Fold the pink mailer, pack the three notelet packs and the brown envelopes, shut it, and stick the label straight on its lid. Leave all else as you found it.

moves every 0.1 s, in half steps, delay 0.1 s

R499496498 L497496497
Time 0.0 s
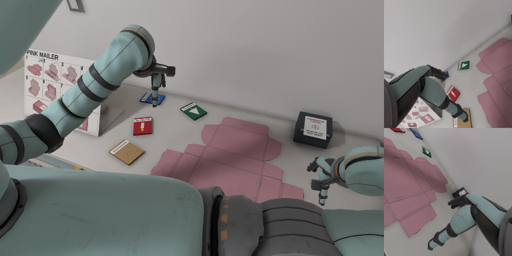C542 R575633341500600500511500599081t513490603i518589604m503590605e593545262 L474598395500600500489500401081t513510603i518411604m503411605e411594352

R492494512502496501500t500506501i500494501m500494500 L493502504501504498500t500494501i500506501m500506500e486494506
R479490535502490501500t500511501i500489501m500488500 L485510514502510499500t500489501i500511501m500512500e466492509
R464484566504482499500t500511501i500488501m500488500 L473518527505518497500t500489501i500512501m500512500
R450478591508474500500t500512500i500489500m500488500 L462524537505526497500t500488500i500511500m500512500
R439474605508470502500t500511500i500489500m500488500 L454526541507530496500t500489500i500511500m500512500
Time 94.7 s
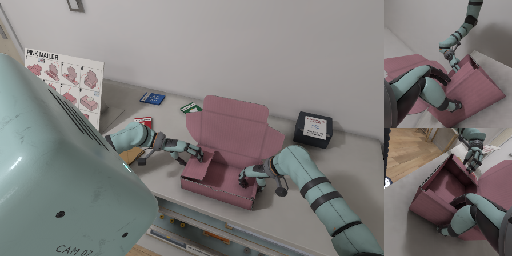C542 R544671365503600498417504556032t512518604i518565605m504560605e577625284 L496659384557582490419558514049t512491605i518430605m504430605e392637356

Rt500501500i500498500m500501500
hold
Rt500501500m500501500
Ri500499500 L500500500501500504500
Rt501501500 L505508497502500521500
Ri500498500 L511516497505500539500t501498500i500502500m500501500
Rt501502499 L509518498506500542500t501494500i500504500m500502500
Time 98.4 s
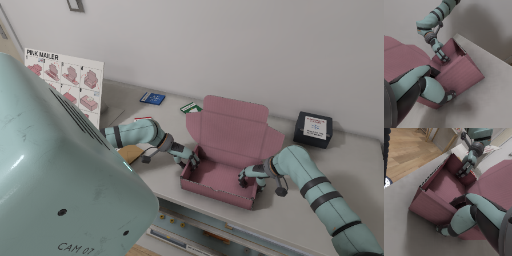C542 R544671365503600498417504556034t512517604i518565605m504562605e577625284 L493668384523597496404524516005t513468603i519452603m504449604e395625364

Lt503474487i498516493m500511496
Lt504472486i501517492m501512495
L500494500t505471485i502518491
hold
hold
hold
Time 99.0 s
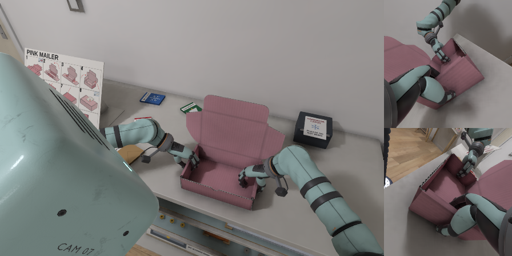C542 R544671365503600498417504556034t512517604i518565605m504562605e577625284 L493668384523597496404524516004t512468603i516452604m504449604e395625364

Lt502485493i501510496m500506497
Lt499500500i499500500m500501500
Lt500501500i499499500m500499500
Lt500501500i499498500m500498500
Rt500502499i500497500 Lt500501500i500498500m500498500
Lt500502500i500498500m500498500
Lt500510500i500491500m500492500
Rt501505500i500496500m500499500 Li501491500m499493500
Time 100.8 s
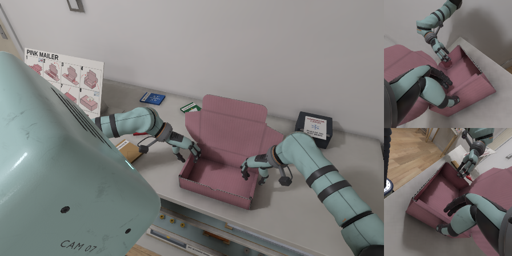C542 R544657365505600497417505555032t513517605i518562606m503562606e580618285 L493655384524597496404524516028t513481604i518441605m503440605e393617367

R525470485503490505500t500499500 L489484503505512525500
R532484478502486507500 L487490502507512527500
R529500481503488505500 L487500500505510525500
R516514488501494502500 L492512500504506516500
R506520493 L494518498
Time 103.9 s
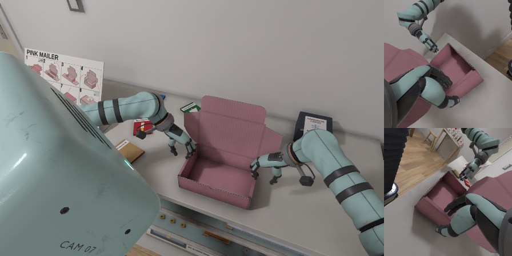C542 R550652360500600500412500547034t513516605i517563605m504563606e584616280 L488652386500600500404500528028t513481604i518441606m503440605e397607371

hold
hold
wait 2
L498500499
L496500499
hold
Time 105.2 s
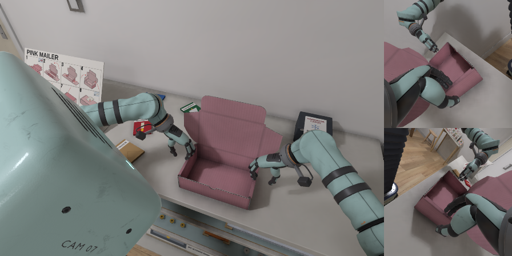C542 R549653360500600500412500547034t513516605i517563605m504563606e583616281 L487653386500600500404500528028t513481604i518441605m503440605e397608370

R498512499 L499512498
R501514498m500501500 L499514498i500499500
R501516498 L498518499
R501516498m500502501 L498520499
R502516499i501501501 Li501498501
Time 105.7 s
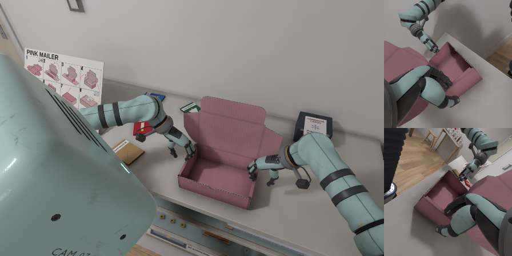C542 R548655361499600501412499547033t513516605i517562605m503561604e582618281 L487655386502600500404502528027t513481604i517442604m503441605e397609370

Rm500503503 Li501497501
L496518501
Rm500504503 Li501496502
Ri501502500 Lm501499501
Rm500505503 Li502496502
hold
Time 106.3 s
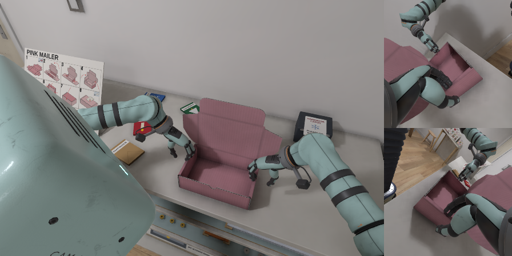C542 R548655361499600501412498547033t513516605i518562605m504561604e582618281 L487655386502600499404502527027t513481604i517442605m504441605e397610370

Rm500506504
hold
Rm500507504 Lm499499500
Li501495502
Rm500508505
Ri499501501
R503510497m499509505 L499514498
R503506497i499499500 L498508499m500501500
R501496498m499509503 L498498499i501495501
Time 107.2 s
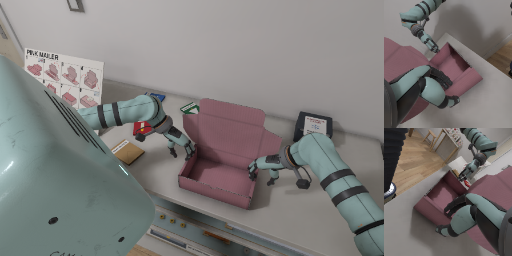C542 R548654361499600501412498547034t513516605i518564606m504561605e582618281 L487654386502600499404502527028t513481604i518441606m503440605e397610370

R501488498 L499488498
R498478499 L499478496
R497466497500502500500m500501499 L497468497i500501499
R492452493500504500500m501495498 L493454496i499503499
R483442493499510498500m501494497 L484444499500494500500i499503499
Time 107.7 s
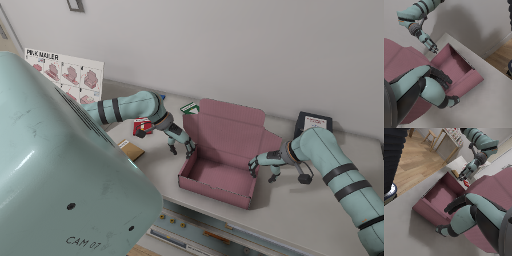C542 R549650361500600500412499548038t513516605i517563606m503570608e584615281 L487651387500600500404500528030t513481604i519437606m503441605e396607371

R450454491499534498500m500495498 L441458508500474500500i499502500
R414472487500558500500 L397476515500454500500
R396478484500566500500m500499500e500494508 L376484517500446500500i500501500
R394480483500566500500 L373488519500444500500e390454448
R396484484501566502500 L377492520498444499500
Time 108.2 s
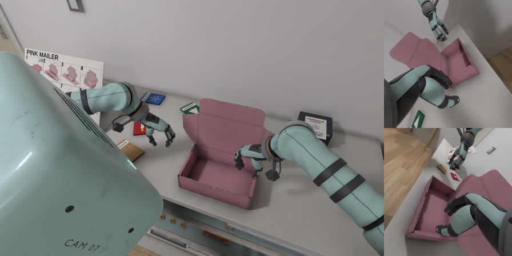C542 R532640358501600499436502577035t513516605i517563606m503563605e586609281 L468641389500600501400500498028t513481604i518440606m503441605e376597365

R403484484501566502500 L377492520498444501500
R420486487501554502500 L378492518498444501500
R444488492501538502500 L378490518499444502500
R471492493499522502500 L380490518499444502500
L380488517499444502500
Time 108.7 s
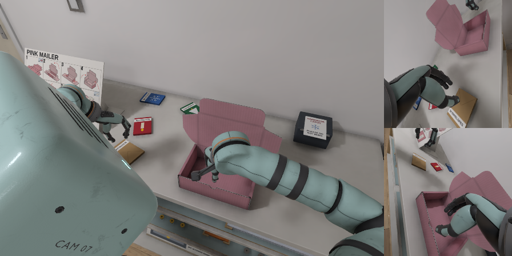C542 R509636355501600500484500599035t513516605i517563606m503563605e578604296 L433639395500600500416500446028t513481604i518441606m503441605e351581346

L380488517499444502500
L384490518499446502500
L404492513502458501500
L431492509502470501500
L465494504499482502500
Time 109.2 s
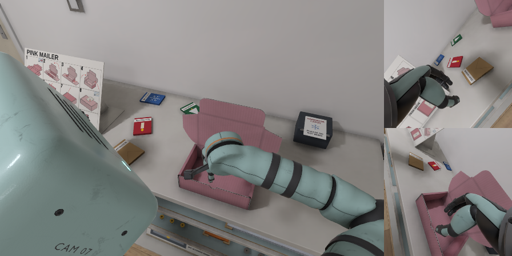C542 R508636355500600500487500599035t513516605i517563606m503563605e577603298 L401637400501600500452501412028t513481604i518441606m503441605e345565328

hold
L501498498
hold
hold
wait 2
L503496497
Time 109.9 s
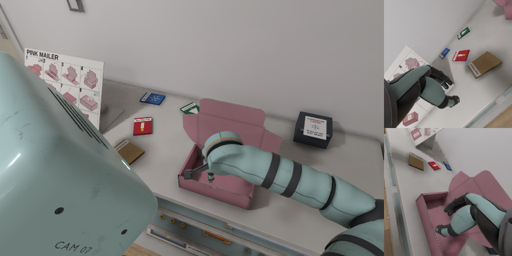C542 R508636355500600499487501599035t513516605i517563606m503563605e577603298 L397637401500600500459500409028t513481604i518441606m503441605e345563326

hold
L503496497
hold
hold
L501496498
B501500496
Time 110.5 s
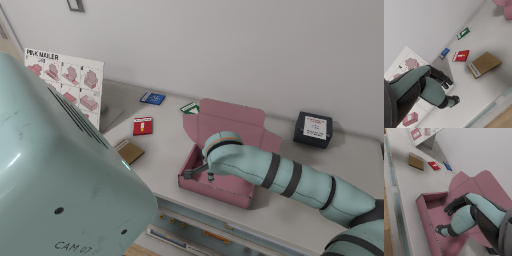C542 R508636355500600499487501599035t513516605i517563606m503563605e577603298 L397636401500600500459500409028t513481604i518441606m503441605e345564327

B505502485
B511504471
R501500502 B517505458
B521505446
B524506437
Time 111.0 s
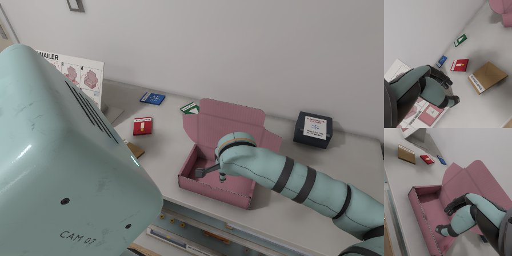C542 R518636355500600499498501600035t513516605i517563606m503563605e580603292 L413636412500600500450500414028t513481604i518441606m503441605e351564341

R504498495502500501500 B526507432
R500496494 B527507430
B527506432
B524506438
B520505447
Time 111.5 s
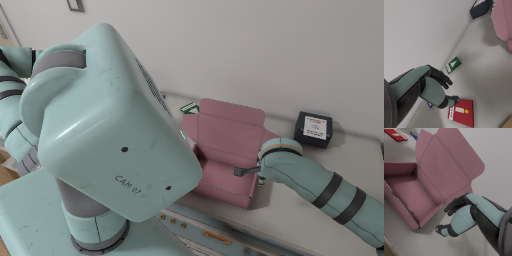C542 R545636350500600500524500597035t513516605i517563606m503563605e589604274 L458636433500600500429500429028t513481604i518441606m503441605e379564379

B516504458
B511503471
B505502487
hold
hold
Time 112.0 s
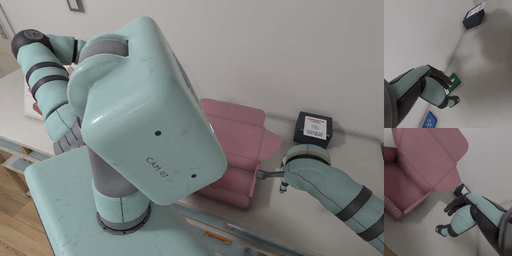C542 R556636345500600500535500594035t513516605i517563606m503563605e591603263 L479636438500600500422500438028t513481604i518441606m503441605e398563395

hold
hold
hold
hold
hold
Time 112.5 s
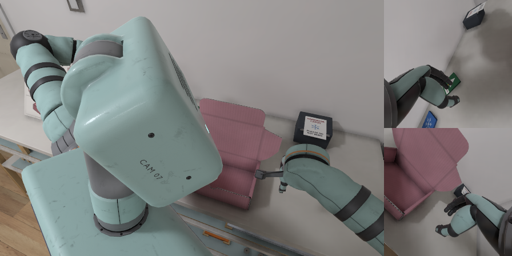C542 R556636346500600500534500594035t513516605i517563606m503563605e591604263 L479636438500600500422500438028t513481604i518441606m503441605e398564396

hold
L511504520t500504500i500495500m500495500
L526514547t500510500i500490500m500490500
L540522575500498500500t500515500i500485500m500485500
L549530594502496499500t500518500i500483500m500483500
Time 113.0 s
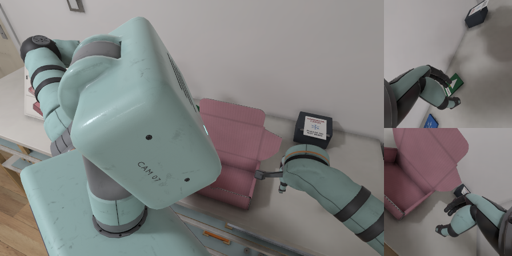C542 R555636345500600500534500594035t513516605i517563606m503563605e591604263 L483639445500600499422500438040t513487604i518434606m503434605e400568399

L555532602t500518500i500482500m500482500
L554530598502498499500t500516499i500485499m500484500
L542524577
L530516555504498499500
L515506527
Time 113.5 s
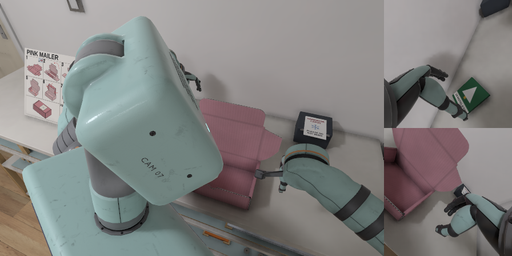C542 R556636346500600500534500594035t513516605i517563606m503563605e591603263 L496647470501600499423500436081t513509604i518412605m503411606e418590412

L504498507
hold
hold
hold
hold
hold
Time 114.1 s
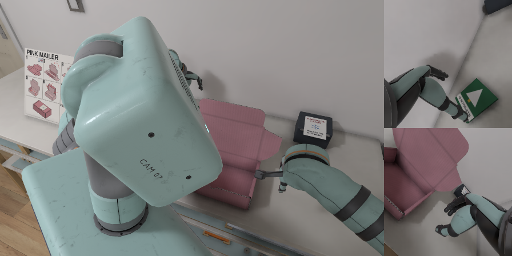C542 R556636346500600500534500594035t513516605i517563606m503563605e591603263 L497648473501600500423501436081t513510603i518412605m503410606e421592413

hold
L499494498
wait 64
L499516496
L500542494
L502566494500502500500
L502582492
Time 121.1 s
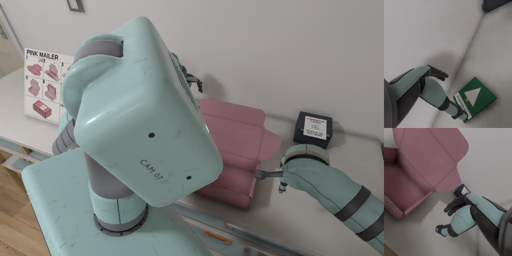C542 R556636345500600500534500594035t513516605i517563606m503563605e591603263 L497653472501600501423501436081t513510603i518412605m503410606e422595413

L500572494502502501500
L500552494e515526500
L499534496
L499518496t500493502i500503501m500503500
L499506498t500491502i500508501m500508500
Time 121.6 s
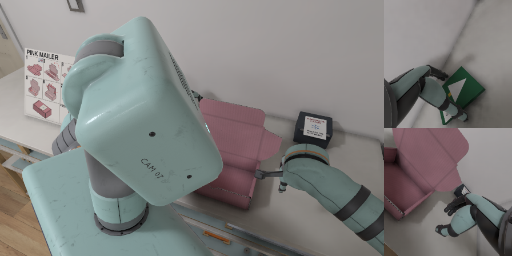C542 R556636346500600500534500594035t513516605i517563606m503563605e591603263 L497671472501600501422501437081t513510603i518412605m503410606e425603413

L499500498t500492501i500511500m500512500
Lt500495500m500512500
Lt500495501i500497499m500499500
Lt500484503i500501502m500499501
Lt501474502i499510503m500501501
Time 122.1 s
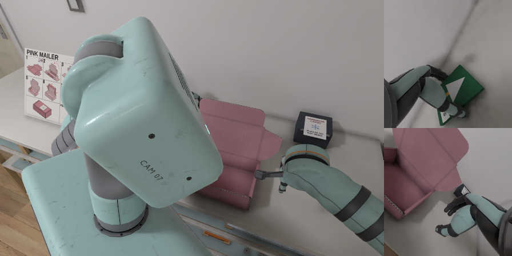C542 R556636345500600500534500594035t513516605i517563606m503563605e591603263 L497672472501600501422502437073t513505604i518419605m503419605e425604413

Lt501473501i499514503m500505501
Lt501475500i499515502m500507500
Lm500508500
L501500498
L501492498m500507500
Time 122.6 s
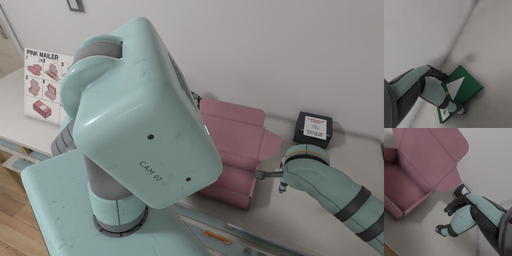C542 R556636345500600500534500594035t513516605i517563606m503563605e591604263 L497672472501600501422501437071t512501606i517418606m503417605e425604413

L501478496
L501448496
L499422498
L497412495
L498410493
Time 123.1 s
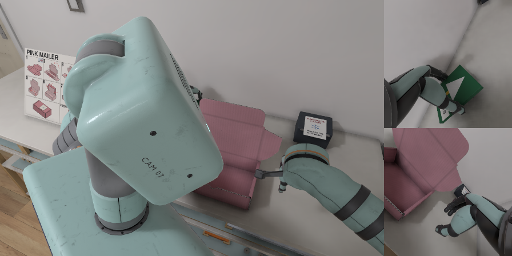C542 R556636346500600500534500594035t513516605i517563606m503563605e591603263 L497662472501600501422501437070t513500606i517417606m503417605e423599413

L491412481498508499500
L478420462498518499500
L455450432500534500500
L438482406500548500500
L431496394498552499500
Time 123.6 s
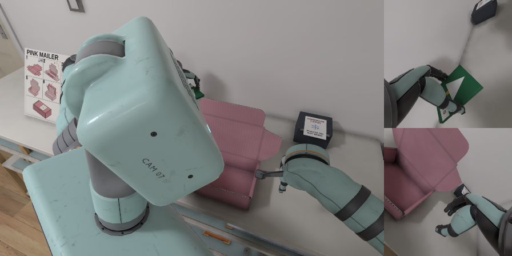C542 R556636346500600500534500594035t513516605i517563606m503563605e591603263 L492642463501600501414501449070t513500606i517417606m503417605e412585410

L431502390498554501500
L435504389498554501500
L442504387498550501500
L451502383496544501500e483438458
L459500377496540499500e477458460
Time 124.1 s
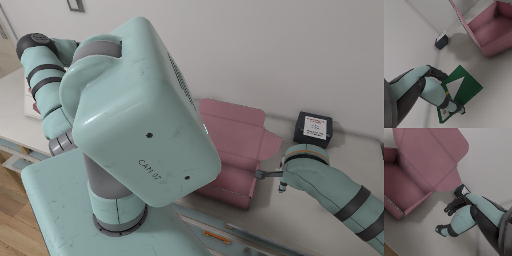C542 R556636345500600500534500594035t513516605i517563606m503563605e591604263 L474643434501600502400501495070t513500606i517417606m503417605e399564396

L466498375498538499500e470474460
L474498376498536501500e471488464
L506498383498530501500e486500485
L543498396498524501500e508512517
L581500418498516501500e532534553
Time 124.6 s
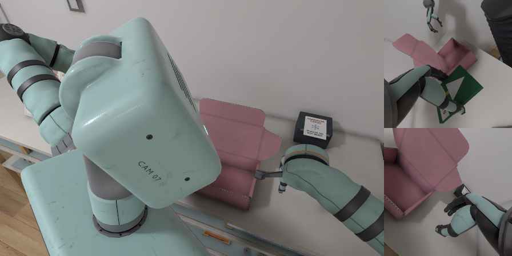C542 R555636345500600500534500594035t513516605i517563606m503563605e591604263 L468643401501600501404501529070t513500606i517417606m503417605e393556386

L606500438498508501500
L616498447496504499500
L619494452499502496500
L619494452
L615494451
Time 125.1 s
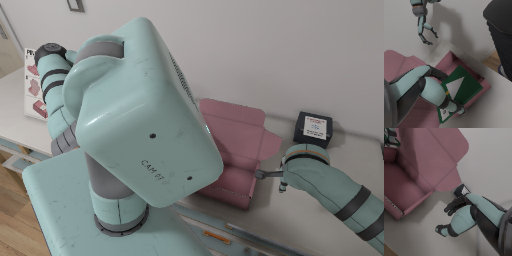C542 R556636346500600500534500594035t513516605i517563606m503563605e591604263 L496644384500600499407500537070t513500606i517417606m503417605e406579406

L594494457
L568496468501502498500
L535498481
L509496490t500477499i500515502
hold
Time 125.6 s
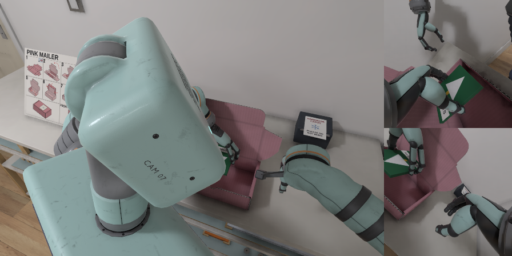C542 R556636345500600500534500594035t513516605i517563606m503563605e591603263 L518643375501600499407501538070t513500606i517417606m503417605e429598415

hold
L500498500
hold
hold
hold
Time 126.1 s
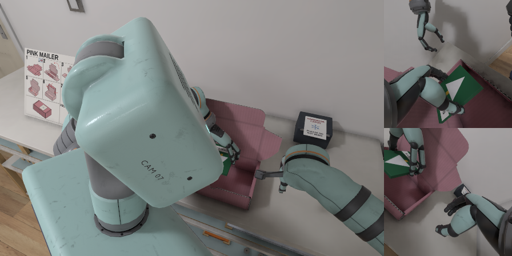C542 R556636345500600500534500594035t513516605i517563606m503563605e591604263 L518643375501600499407501538070t512500605i518417606m503417605e429598415

hold
hold
L499498498
hold
L499498498
Lt502477500
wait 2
L498512499
L498532499
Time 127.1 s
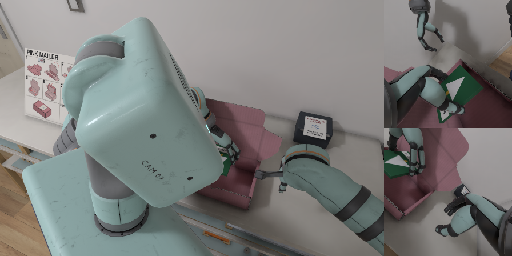C542 R556636345500600500534500594035t513516605i517563606m503563605e591604263 L518644375501600499407501538070t513500605i518418606m503417605e429598415

L499552498
L499566498
L499570498
L501568498
L499556498
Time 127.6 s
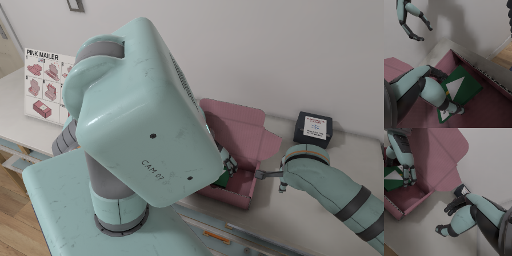C542 R556636346500600500534500594035t513516605i517563606m503563605e591604263 L518661375501600499407501538070t513500605i518418606m503417605e429608413

L499542498
L499526498
L499514498t501483501i500511502m500505501
L499506498t500494501i500504501m500502500
Lt500501500i500499500m500499500
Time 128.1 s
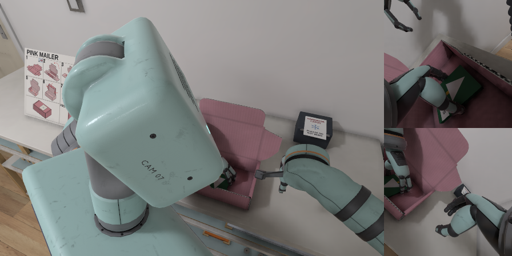C542 R556636345500600500534500594035t513516605i517563606m503563605e591604263 L518671375501600499407501538071t513500605i518417606m503417606e429615411

Lt500501500i500499500
Lt500501500i500499500m500498500
Lt500502500i500499500m500497500
Lt500506499i500498499m500494500
Lt500508498i500497499m500493500
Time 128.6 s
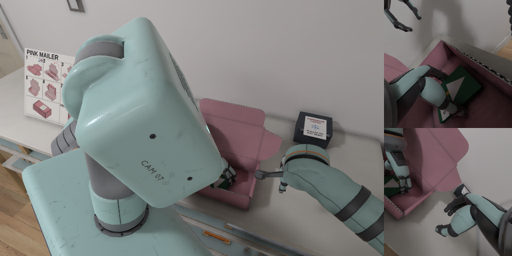C542 R556636345500600500534500594035t513516605i517563606m503563605e591604263 L518671375501600499407501538076t512504605i518415606m503415605e429615411

Lt501508498i500497499
Lt501504499
Lt500501500i500499500m501500500
Lm501501500
L499492498
L501468498m500501500
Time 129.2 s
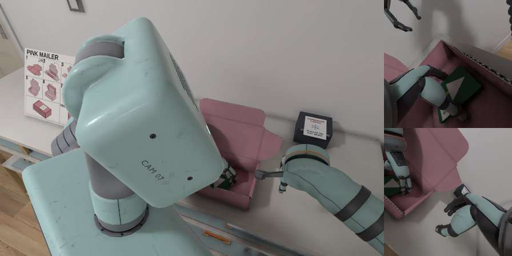C542 R556636345500600500534500594035t513516605i517563606m503563605e591604263 L518671375501600499407501538081t513511603i518412605m504409605e429615411

L501440498
L499406498
L494384500
L463394512
L430422525500498500500
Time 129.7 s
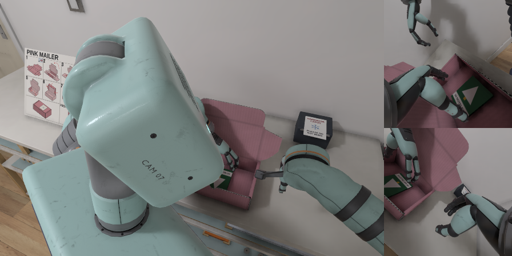C542 R556636345500600500534500594035t513516605i517563606m503563605e591604263 L516649376501600500407501538081t513511603i518412605m504410605e428603414

L402460535
L385490543498498501500
L377502547
L377504547
L381504550501498502500e456392416
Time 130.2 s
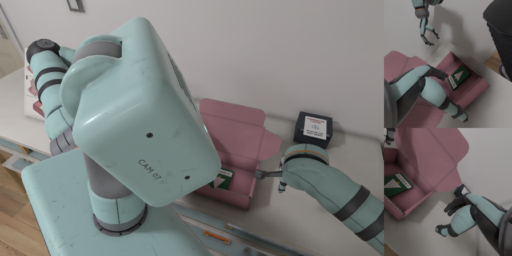C542 R555636346500600500534500594035t513516605i517563606m503563605e591604263 L487643387502600499407502536081t513511603i518412605m504410605e401571401

L387502558501492502500e457438427
L409500581500478500500e461480449
L435500606500462500500e469510476
L460500620499452502500e485520500
L479498625501446502500
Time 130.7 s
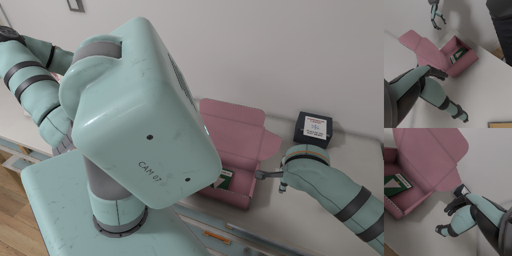C542 R556636345500600500534500594035t513516605i517563606m503563605e591604263 L464643409502600499401502516081t513511603i518412605m504410605e390557384

L486498630501442502500
L486498630501442502500
L481500628504442501500
L475504626504442501500
L473506626504442501500
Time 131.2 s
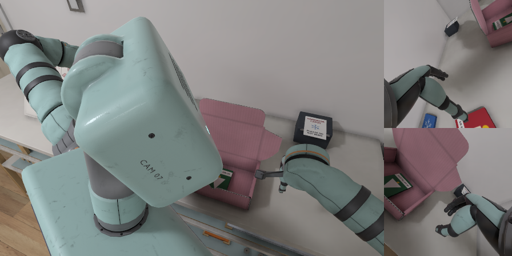C542 R556636346500600500534500594035t513516605i517563606m503563605e591604263 L459644445501600499407501463081t513511603i518412605m504410605e394562391

L471506625504442501500
L469506626504442501500
L467506626504442501500
L467506626504442501500
L468508622504444501500
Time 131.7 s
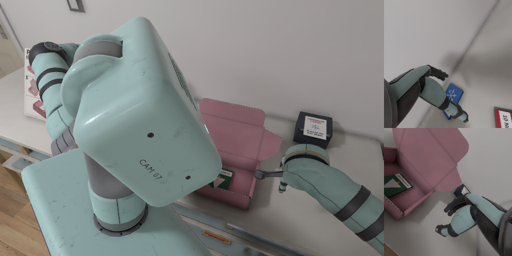C542 R556636346500600500534500594035t513516605i517563606m503563605e591604263 L451647480501600499439500420081t513511603i518412605m504410605e401573402

L475506599504454501500
L483502570504466501500
L489498536503482503500
L495498509503494503500
L499498498504498501500
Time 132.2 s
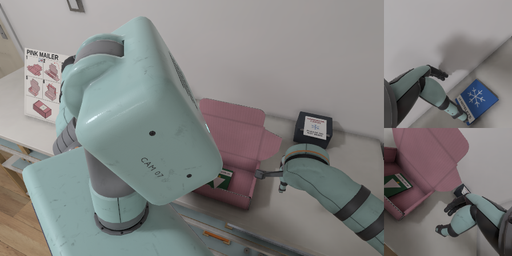C542 R556636346500600500534500594035t513516605i517563606m503563605e591604263 L447648500501600500467500406081t513511603i518412605m504410605e414587411

hold
L499496498
hold
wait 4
L501494496
hold
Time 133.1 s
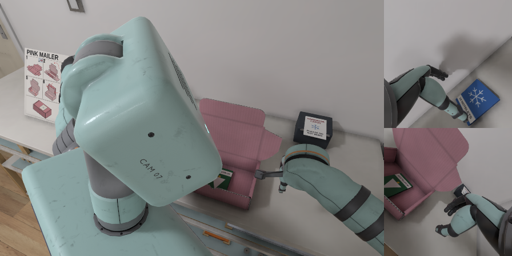C542 R556636346500600500534500594035t513516605i517563606m503563605e591604263 L447648500500600501467501406081t513511603i518412605m504410605e414587410

hold
hold
L500516494
L500540492
L503566490500498500500
L503582488
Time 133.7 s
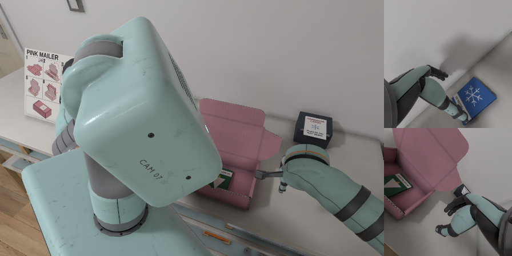C542 R556636345500600500534500594035t513516605i517563606m503563605e591604263 L447655499500600501467501406081t513511603i518412605m504410605e414589411

L503572490
L500552494
L499532496
L499518496t500493502i500503501m500503500
L501506496t500487502i500509501m500509500
